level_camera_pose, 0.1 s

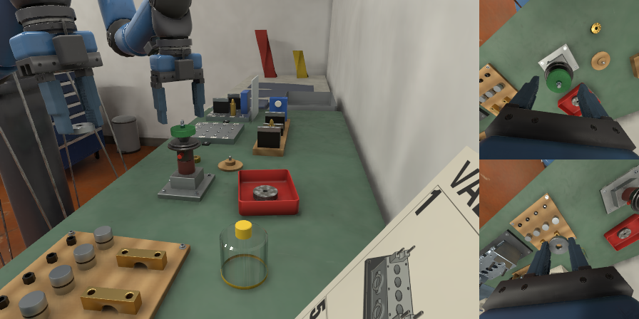R -240 119 447, 13 99 -9, 57 0 82, 36. L -129 162 656, 0 100 0, 82 0 58, 76. Camera 340, -1 38 92, 100 2 0
R440530362513599491557500582036 L468541414500600500582500558076

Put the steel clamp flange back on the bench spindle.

R440530362513599491557500582026 L468537417500600500571500570076
